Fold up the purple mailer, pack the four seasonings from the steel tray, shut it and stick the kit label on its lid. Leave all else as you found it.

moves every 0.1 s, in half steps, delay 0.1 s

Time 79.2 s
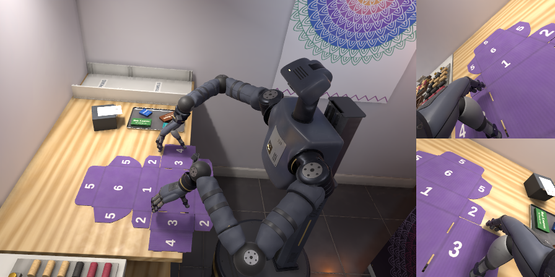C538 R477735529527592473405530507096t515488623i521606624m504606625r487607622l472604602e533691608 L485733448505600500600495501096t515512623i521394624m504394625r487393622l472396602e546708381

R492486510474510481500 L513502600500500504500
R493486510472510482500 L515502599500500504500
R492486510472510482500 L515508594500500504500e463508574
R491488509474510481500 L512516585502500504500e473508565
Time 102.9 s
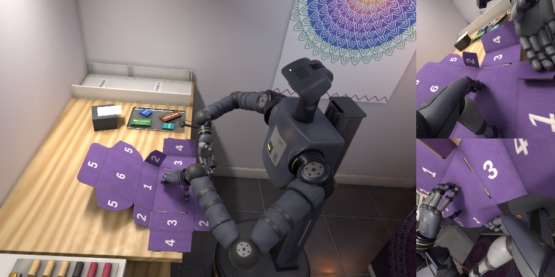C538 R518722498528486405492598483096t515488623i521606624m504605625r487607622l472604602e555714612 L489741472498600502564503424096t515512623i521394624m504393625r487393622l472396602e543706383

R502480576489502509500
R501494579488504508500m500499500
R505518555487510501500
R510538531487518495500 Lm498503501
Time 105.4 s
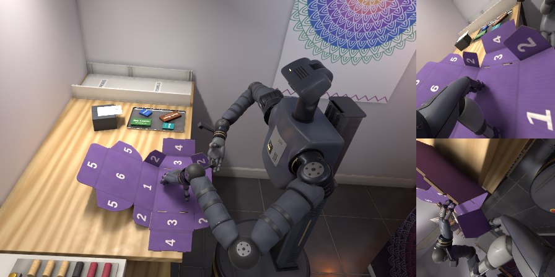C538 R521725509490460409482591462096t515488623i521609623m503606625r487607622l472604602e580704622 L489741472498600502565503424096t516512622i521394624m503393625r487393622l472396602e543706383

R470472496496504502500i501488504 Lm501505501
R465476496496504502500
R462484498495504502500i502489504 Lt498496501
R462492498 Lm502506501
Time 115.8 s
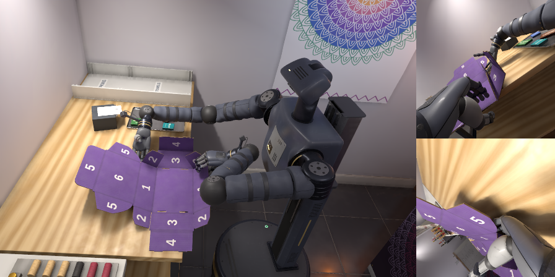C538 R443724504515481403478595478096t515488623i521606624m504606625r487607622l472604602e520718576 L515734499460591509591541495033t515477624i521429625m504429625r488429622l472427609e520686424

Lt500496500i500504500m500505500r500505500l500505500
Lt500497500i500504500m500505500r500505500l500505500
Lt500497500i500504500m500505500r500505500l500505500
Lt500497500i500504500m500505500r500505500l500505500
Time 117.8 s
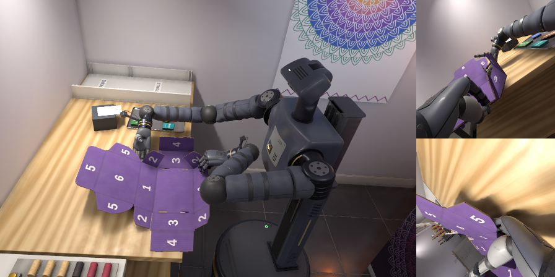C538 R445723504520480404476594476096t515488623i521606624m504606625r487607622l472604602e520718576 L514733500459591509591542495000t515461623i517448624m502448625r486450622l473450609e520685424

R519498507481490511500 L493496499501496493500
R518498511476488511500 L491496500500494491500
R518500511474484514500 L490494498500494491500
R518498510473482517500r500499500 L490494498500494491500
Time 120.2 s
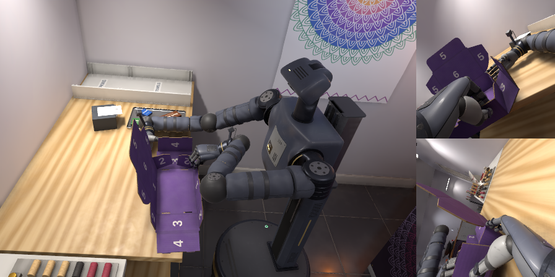C538 R465725512578485439444530423096t515488623i521606624m504607625r487606622l472604602e520723568 L504727500457590505590543508009t513470624i517446624m501446625r486447622l473447609e520683424

R519510498500494529500 L482490499503502525500t503521499i502479502m500476501r500477500l500474500
R515510500497494528500 L484490499503504525500t503527498i503474501m501477501r501476500l497473499
R509512500495494527500i499499501m499496501r500500499 L486492498502504523500t503523498i503482500m503483500l500484500
R509512500494494525500 L488490499500504524500t502513498r501489499l502494500
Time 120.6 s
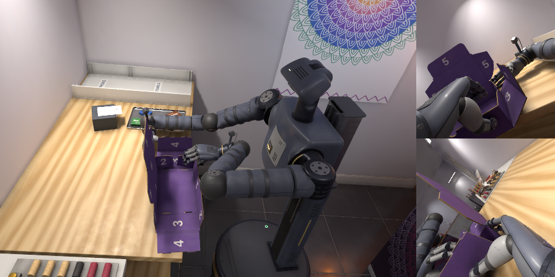C538 R468727512580505441441513420096t515488623i522608624m504607625r487605623l472604602e522724570 L499725499440580508580559507070t516502623i519416626m501417626r487418622l471414609e519680425

R510510502494494525500i499497501r500502499 L491490500501502526500t501503500m502496500l502500500
R510510502494494525500i499497501 L494490501503502525500t501497501l501498499e500506509
R508512503495494522500m500496500 L496490500502504523500t501493502e502514504
R504510500499496512500i499497501 L497494499500502515500t501490502e501516497
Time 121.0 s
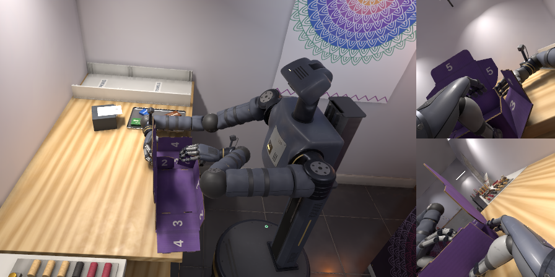C538 R470730513580518443442496418096t515488623i521607624m504606626r487607622l472604602e522725569 L498722499428568511569572506085t518511622i520411625m504411625r487410621l473413610e519681427

R504506498 Lt499488501
R504504500502498499500 Lt498488501l499496499
R506504499i499496501 Lt497489500i501500500
Rm500498501 Lt497490500
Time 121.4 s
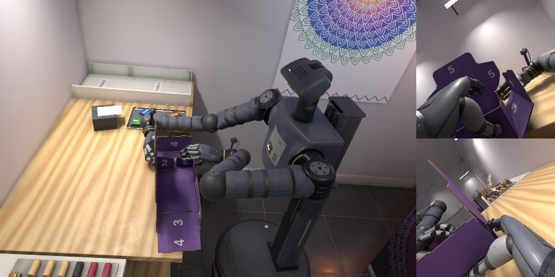C538 R470730513580520443443493418096t515488623i521607624m504605625r487607622l472604602e522725569 L498722499425566511566575505076t518502624i520411625m504411626r487410621l473410609e519682426

Ri499495502 Lt497491500
hold
Rm500498500 Lt498493500
Ri500494502 Lt498493500
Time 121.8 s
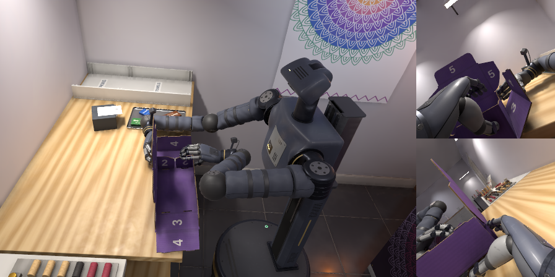C538 R470730513580520443443493418096t515488623i521608623m504606626r487607622l472604602e522725569 L498722499425566511567574505072t516498624i521411625m504411626r487410621l473408608e519682426

Rt500504501i500495502m500499500r500496500l500497502 L497500503502502504500t498497501i500496500m500496500r500496500l500497499e503516497
R504504494504494500500t500511501i500497501m500501500r500488500l500491505 L501498517502502505500t498504502i500488501m500488500r500490500l500492496e516590482
R502504490504492500500t500513501i500498501r500488500 L501496511502494510500t500508501i500487500m500484500r500486500l499488494e545670468
R499502489504492500500t500513500r500488500l501491504 L494498487499484512500t501507499r500490500l499490495e557664476
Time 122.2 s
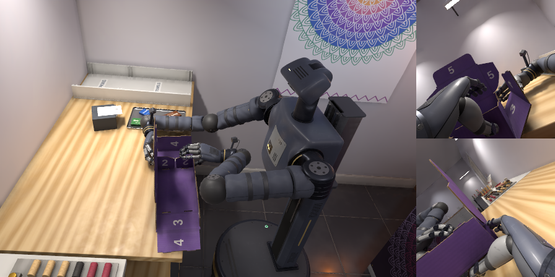C538 R470731513581521444444494417095t515496624i521606624m504606625r487598622l472598606e521724568 L498721502424564512565575506089t513506624i521401626m504402626r487403622l473404607e524701423

R498500490506492499500t500503501i500498501m500499500r500504500l500503498 L494500483499482512500t501503499i500495499r500494500l499494497e539592498
R498500490506490499500t500503501i500494502m500497500 L498500495499484512500r500496500l500496498e518542516
R498500490505492502500t500502501 L501496502498486519500t499499500r500498500e518538525
R499502487505494502500t500505500i499492502m500495500r500499500l500502499 L502494504494486525500e525548526
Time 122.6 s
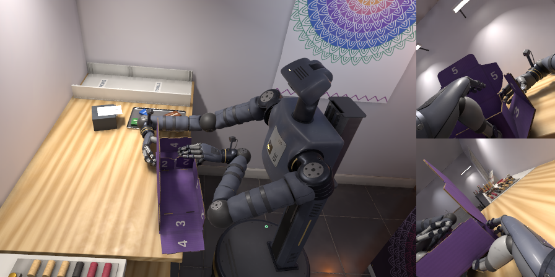C538 R469730511583522449448496414089t515502625i521607624m504606625r487598622l473596607e518721566 L498720499420560503560579512096t515514622i521396625m504394626r487394622l472397603e529714423

R500502487505500502500r500499500 L506492504489490529500t501495501e523540520
R504504489505506502500 L507490506486494531500t502493502e517526512
R506504493505510502500i500494502r500499500 L508490507484498532500t502493502e512518508
R507504492503512503500 L509490509484500532500t502493502e511516504
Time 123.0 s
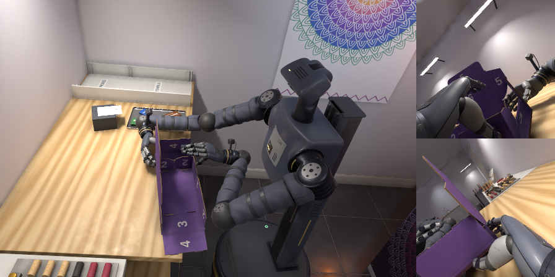C538 R468730509582525449448496415082t516506625i521605624m504602625r487598622l473596607e518721565 L499718500411544492543590510096t514514622i521396625m504394626r487393622l472396602e533722427

R509504491503516503500 L510492508484500532500t502492503e513518500
R509502491505518502500 L510494508486500531500t502491503e514518498
R509502491505518502500 L510498508485502529500e515518495
R509504491503520503500 L510502508484502527500t502491502e516518491
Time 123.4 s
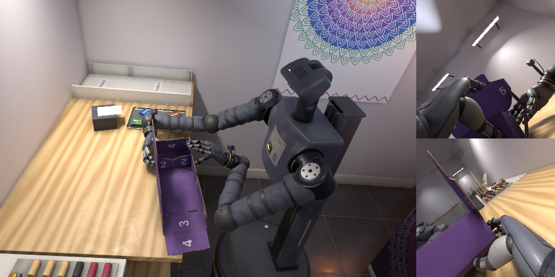C538 R469730507573529438437496423082t515507625i521605624m504602625r487598622l473596607e526728572 L501716502403521488521598498096t515512623i521396625m504394626r487393622l472396602e537727428

R508504490503522503500 L508502507484502523500e517520490
R508504490505524502500i499494502 L505502506485502516500t502495501e517518488
R510504489504526500500t501501500 L502502508486502508500t502498500e513514490
R511502491503528501500t500504500i499492502m500497501r500499500l499500500 L499500507488502503500t501500499e509510491
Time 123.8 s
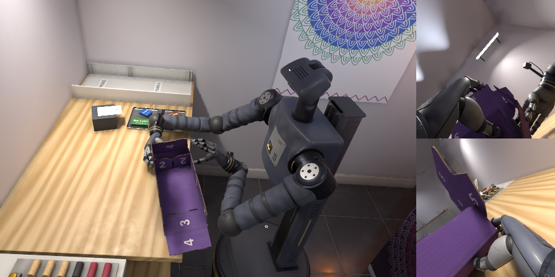C538 R469731505561532427424496435082t515506625i521605625m504601625r487598622l473596607e535733577 L503716503401507487509599486096t515507624i521396625m504394626r487393622l472396602e541731426

R511502491503530501500 L496498506490502498500t502501499e508510494
R511502491500530500500t501505500i500492502m500498500 L495498504491500495500
R508502494499518498500t501506500i500492502m500498500r500499500 L495498504e505506498
Rt501508500i499491502m500497500
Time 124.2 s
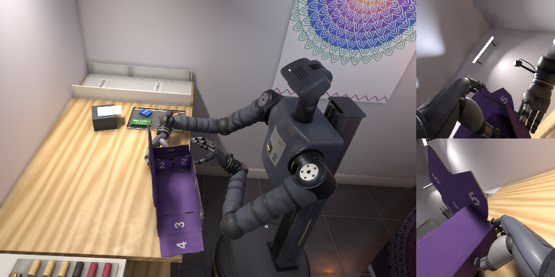C538 R470731504546534418413496450078t514507625i521602625m504599626r487597622l472594607e542737581 L503716504401509486512597479096t515509623i521396625m504394626r487393622l472396602e542732425

R501502497t501509500r500498500l500501500 L498500501
Rt502510500i499490502m500497500
Rt502511499i499489501m500496500r500498500 Lt504498501
Rt502511499i499488501m500495500r500498500l500499500
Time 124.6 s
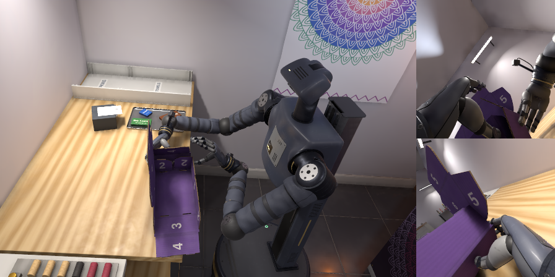C538 R470731503544533417412496452073t513511625i522601626m504598626r487595622l472595607e543737581 L503716504401509486512597478096t514510622i521396625m504394626r487393622l472396602e543733425

Rt502512499i499487501m500494500r500498500l500498501
Rt502513498i499485501m500492500r500497500l500496502
Rt502513498i499484501m500492500l500495502
Rt503514497i499483500m500492499r500497500l500495501
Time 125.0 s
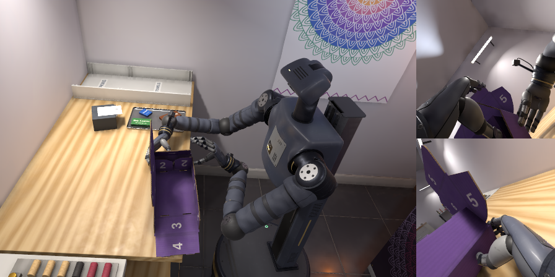C538 R470731503544533416412496452060t513520624i521596626m504594625r487592622l472593608e543737581 L503716504401509486512597479096t516512622i521396625m504394626r487393622l472396602e543733425

Rt503513497i499483500m500491499r500497500l500496500
Rt503509498l500496500
Rt502503500i500488500m500495500r500498500 Lt501496501
Rt502498501i500491500m500497500
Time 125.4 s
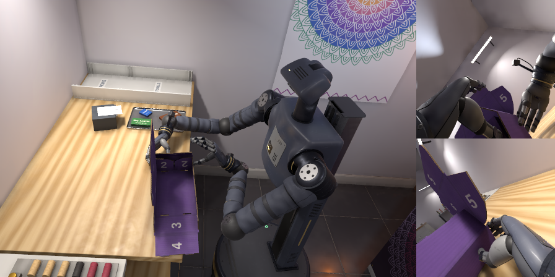C538 R470731503544533416412496452047t514527622i521591625m504588625r487589622l473586609e543737581 L503716504401510487512597478096t516512622i521396625m504394626r487393622l472396602e543733425

Rt502496501i500492500
Rt502494501i499494500m500498500r500499500
Rt501494501m500499500
Rt501495501i500495500
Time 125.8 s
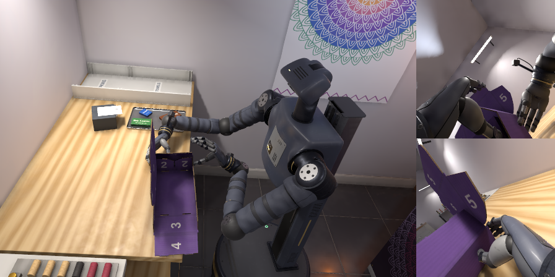C538 R470731503544533416412496453052t515523624i521591625m504588625r487588622l472585609e543737581 L503716504401510487513597479096t516512622i521396625m504394626r487393622l472396602e543733425

Rt500496500
Rt500497500
Rt500489500i500493500m500496500r500499500l500502500 Lt500496500
Ri500491500m500495500 Lt499496500
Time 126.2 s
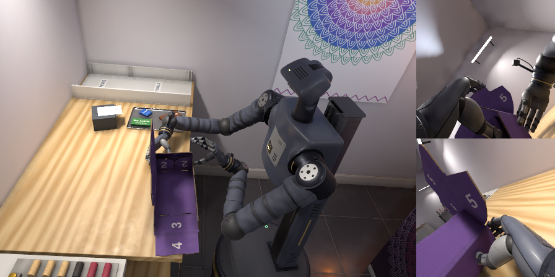C538 R470731503543533416412496453058t515518624i521592625m504589625r487587622l472585609e543738581 L503716504401510487513597479096t517511623i521396625m504394626r487393622l472396602e543733425

Ri500490500r500499500l500502500 Lt499496501
Ri499489501m501494500l500501500
Ri499488501
Ri499488501 Lt499494501
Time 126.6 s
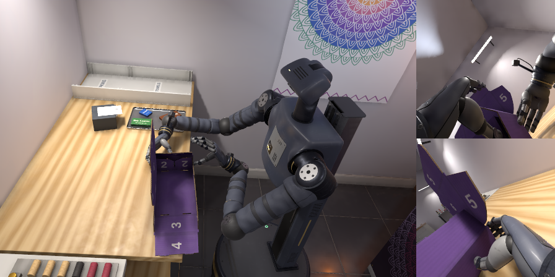C538 R470731503543533416412496453065t515509624i521590625m504587625r487586622l472587609e543738581 L503716505401510487513597479096t516513622i521396625m504394626r487393622l472396602e543733425

Ri500488500m500495500
Ri500488500 Lt499494501
Ri500487500
Ri499487500
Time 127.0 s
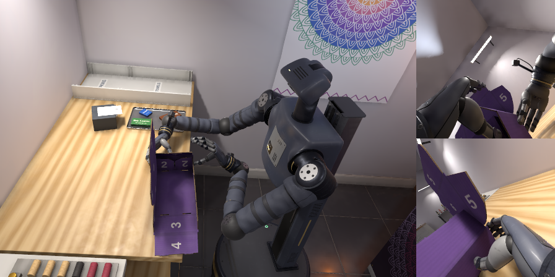C538 R470731503543533416412496453063t515509624i521588625m504585625r487586622l472588609e543738581 L503716505401510487513597479096t515512622i521396625m504394626r487393622l472396602e543733425

Ri499486499
hold
Ri500486499
Ri500486499
hold
Ri500486500
Ri500486500
Ri500485500m501498501
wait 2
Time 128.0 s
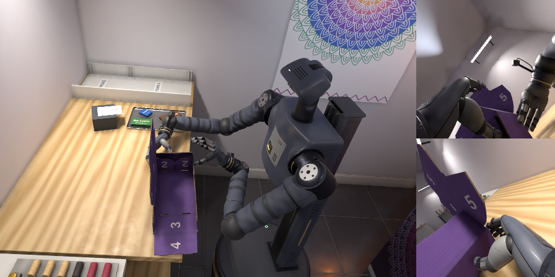C538 R470731504543533416412496453062t515509624i521586626m504584626r487586622l472588609e543737581 L503716505401511487513597479096t515512622i521396625m504394626r487393622l472396602e543733425

Rm500499500
hold
Ri500485499m500499499
hold
Ri500484499
Rm500499500
Ri499484499
Rm499500500
hold
Ri500484498
Rm501500500
hold
Ri500484499
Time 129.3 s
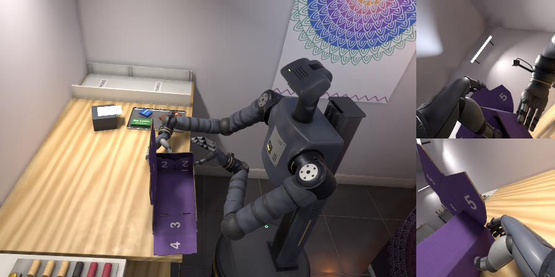C538 R470731503543533416412496453062t515509624i521586625m504585625r487586622l472588609e543737581 L503716505401511487514597479096t515512622i521396625m504394626r487393622l472396602e543734425

hold
hold
hold
hold
Ri500483499
hold
hold
hold
hold
hold
hold
hold
Ri500483500
hold
hold
hold
hold
hold
Ri500483498
hold
hold
hold
hold
hold
hold
hold
hold
Ri499484498
hold
hold
Ri500484499
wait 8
Ri501484499
hold
hold
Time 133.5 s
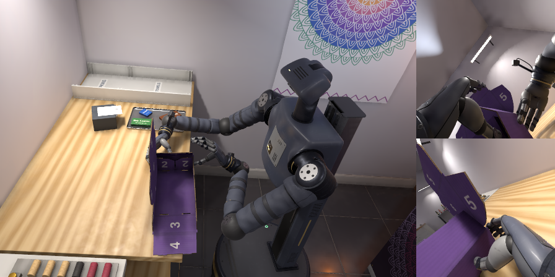C538 R470731504543533416412496453062t515508624i521585625m504585625r487586622l472588609e543737581 L503717505401511487514597479096t515512622i521396625m504394626r487393622l472396602e543734425

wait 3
Ri499484499
hold
hold
Ri499484500
hold
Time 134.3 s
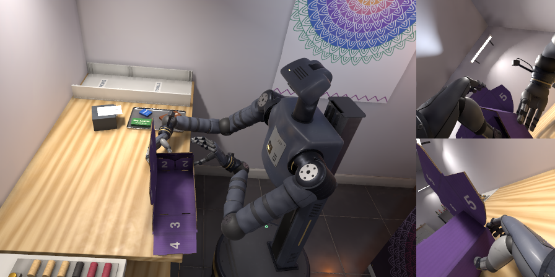C538 R470731504543533416412496453062t515508624i521586626m504585625r487586622l472588609e543737581 L503716505401511487514597479096t515512622i521396625m504394626r487393622l472396602e543734425

hold
hold
hold
hold
Ri501484498
hold
hold
Lt500495501
hold
hold
Ri499484499
hold
hold
hold
hold
hold
hold
hold
hold
hold
hold
hold
Ri500483499
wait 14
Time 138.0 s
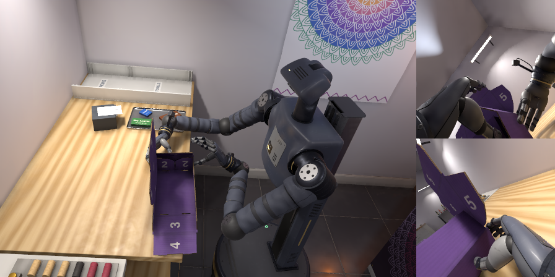C538 R470731503543533416412496453062t515508624i521585625m504585625r487586622l472588609e543737581 L503716505401511487514597479096t515512622i521396625m504394626r487393622l472396602e543734425

Ri500483499
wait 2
Ri500483499
Rt501500501
R509502496500500500500 L492496497499500503500
R513502490500502500500 L491498489497500493500e510506484
R516502486502502499500 L489498485497500488500e518512481
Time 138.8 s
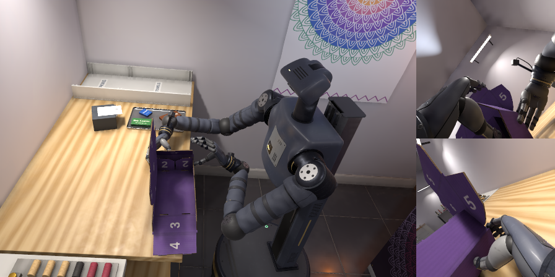C538 R470731503542533415411496455062t515508625i521585626m504585625r487586622l472588609e544738581 L503717504402515486518596478096t515512622i521396625m504394626r487393622l472396602e544734424

R514500487 L491498489498500495500e509506487
hold
L493498499
R500500500500500500500t501501499i500483498 L500500500500500500500
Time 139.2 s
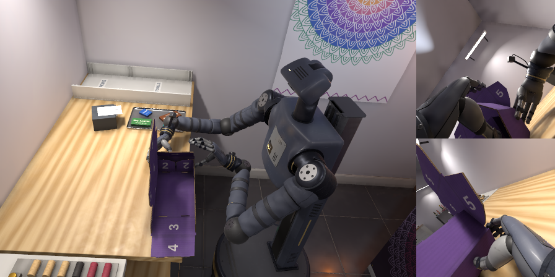C538 R471731502541534415411496455062t515508625i521585626m504585625r487586622l472588609e544738582 L503717503403520486523595477096t515512622i521396625m504394626r487393622l472396602e546736423

hold
hold
Ri499489499 Lt501496501
Rt501503500i499490499
Ri499491499
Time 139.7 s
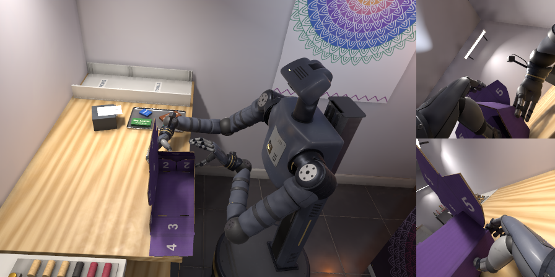C538 R470731502541534415411496456061t515507624i521580625m504585625r487586622l472588609e544738581 L503717503403521485524594477096t515511622i521396625m504394626r487393622l472396602e546736423

Ri499492499 Lt501496501
Rt501504501i500493500
R505500498i500493500 L496498500
R513502494t502503501i500493500 L490494498500502504500
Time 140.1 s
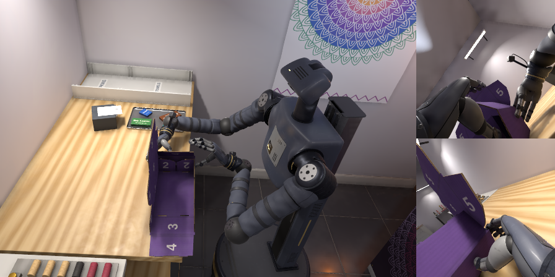C538 R470731502541534415411496455060t514509624i521583625m504585625r487586622l472588609e544738582 L503717503403521485524594477096t515511622i521396625m504394626r487393622l472396602e546736423

R517502490501498497500i500493500 L485494496501502502500
Rt502501500 L480496494502496490500
Rt502500500m500499500 L474500496503492477500t502495501
R508502494t502499500i500486500 L472500497505490472500
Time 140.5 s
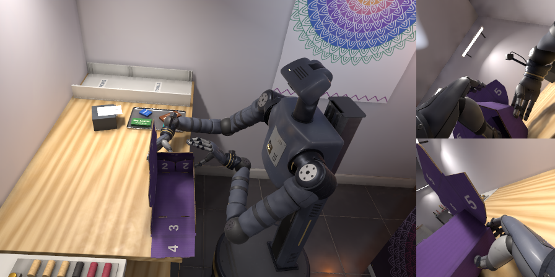C538 R471731502541534415411496456063t515511625i521589625m504587625r487586622l472588609e545738582 L500718502407532483535591479096t515513622i521396625m504394626r487393622l472396602e547737425

Rm499497500 L473500495509494472500t502495501e498500514
Rt502499500i500484499 L479500492516506477500
Rt502498500 L482498490522518486500
R508502494i500483499m500496500 L486498489525522488500
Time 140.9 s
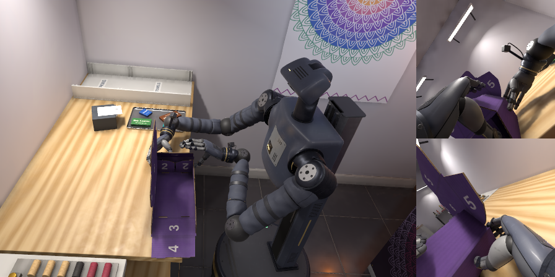C538 R471731502541534415411496455063t514509625i521588625m504587625r487586622l472588609e545738582 L498719501414550487552584485096t515514622i521396625m504394626r487393622l472396602e547737426

R508502494500496500500 L486498489525522488500t502493502
Ri500483499 L484498490525524488500
Rm500497500 L484498490526524490500
Rt503500500i499483499 L486500489528522489500e507488444
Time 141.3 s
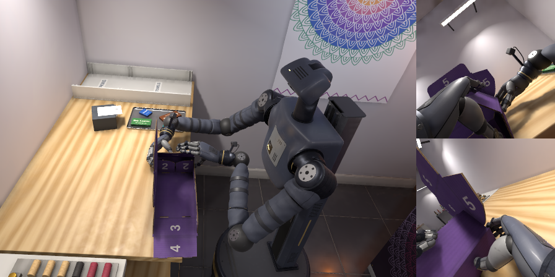C538 R471731501541534416411496455063t514508625i521587625m504586625r487586622l472588609e544738581 L496719500421561512560580491096t517516621i521396625m504394626r487393622l472396602e549737417

L484500490524514489500t499491502
R506500495501498497500 L483500492514496487500
Rt504501500i500483499 L484502494504478485500t497491502
Rm500498499 L484504494501468482500t496492502
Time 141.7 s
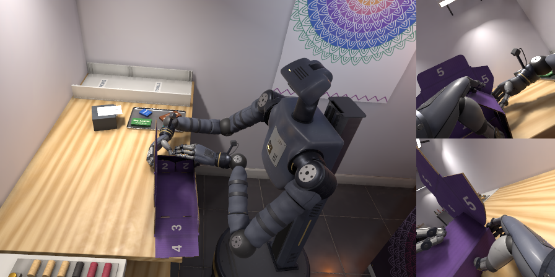C538 R471731501542534416411496454063t514507624i521586625m504585626r487586622l472588609e544738581 L494720498430567523569572500096t519515621i521396625m504394626r487393622l472396602e550736410

L483504492501468482500t495492502
Rt503502500 L482504490502468481500e489502558
R506502495499496498500 L483506488503470479500t496491502
Rm501498500 L483508488504472476500
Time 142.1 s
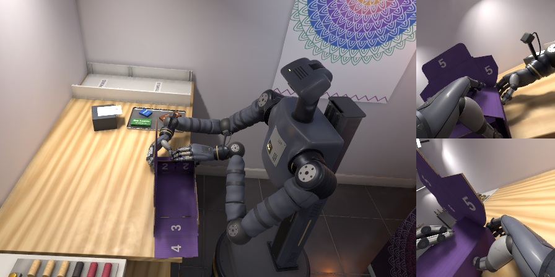C538 R471731501542534416411496454063t516508624i521586625m504585625r487586622l472588609e544738581 L493722497439579509579559517096t515517621i521396625m504394626r488393621l472396602e548738424

L483510488506476475500e481486535
R505500498t500501500 L482510489507478473500e465470516
Rt499501500i499482499m500498500 L481512487509480472500e464466508
R506502495502496499500t498500500 L483514488511484471500t502492502e478478510
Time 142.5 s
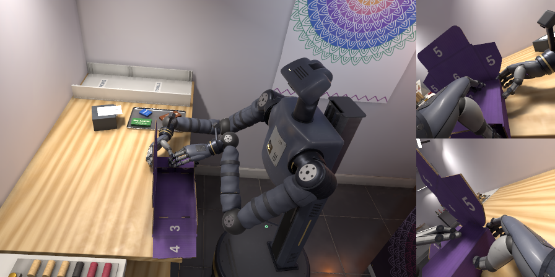C538 R471731501543534416412496454062t517509624i521586625m504585625r487586622l472588609e543738581 L491724495457590505586540532096t512516621i521396625m504394626r488393621l472396602e544735432

R507502497 L486514489511488471500e501500522
R507502497 L488516492511494471500t504492502e519518531
Rm500498500 L489524496512502468500t505493502e525524535
R505502496i501482498 L489520501512508468500t506493502m498504501e511510519
